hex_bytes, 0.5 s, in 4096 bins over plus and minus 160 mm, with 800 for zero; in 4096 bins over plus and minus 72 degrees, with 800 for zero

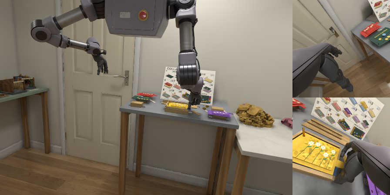R 321 363 1249, -11 99 7, 40 -2 92, 23, tips 15 20 109, 23 72 110, 5 44 74, -11 40 66, -27 38 59. L -308 184 1402, 0 100 0, -26 0 -97, 96, tips 15 12 123, 26 -105 124, 5 -106 125, -16 -106 122, -40 -102 103. Base. Camera 400, 2 24 97, 100 -7 0

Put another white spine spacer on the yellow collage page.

82080871F800800800C38800800800800800800800800800800800800800800800800800800800800800000800800800800800800800800800800800800800800800800800800
